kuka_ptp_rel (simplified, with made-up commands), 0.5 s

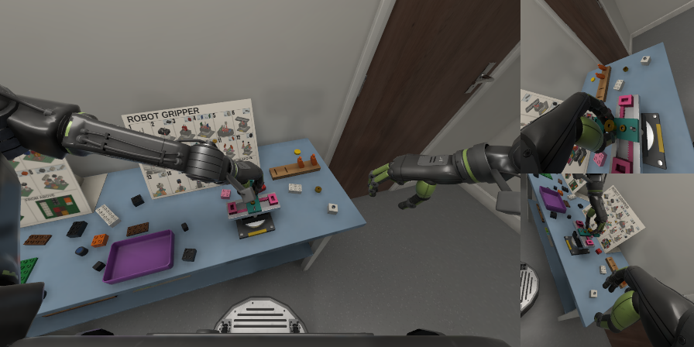R joints 87 95 -78 129 106 -61 -18, 344 -301 1042, 1 0 -100, 64 77 0, 48, tips 15 16 124, 24 78 125, 7 78 126, -10 40 66, -21 39 59. L joints 107 32 -119 122 55 -44 65, 419 29 951, 1 2 -100, -73 68 0, 17, tips 15 -31 124, 24 -63 125, 6 -63 125, -10 -41 57, -22 -41 51. Torso joints 437. Base. Head 0 49. Camera 101 -1 1404, 66 0 -75, 0 -100 0

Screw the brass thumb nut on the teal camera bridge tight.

R: PTP_REL {A1 0.01, A2 -0.10, A3 0.03, A4 0.10, A5 -0.14, A6 -0.01, A7 0.23}
L: PTP_REL {A1 4.52, A2 -0.66, A3 -6.98, A4 -8.23, A5 38.68, A6 18.03, A7 -56.99}
L: GRIP(1.2)
L: SET_thumb({thumb_x 0.6, thumb_y -4.3, thumb_z -1.7})
L: SET_index({index_x -0.1, index_y 2.3, index_z -0.6})
L: SET_middle({middle_x -0.3, middle_y 2.7, middle_z -1.1})
L: SET_ring({ring_x -0.4, ring_y -1.0, ring_z -0.5})
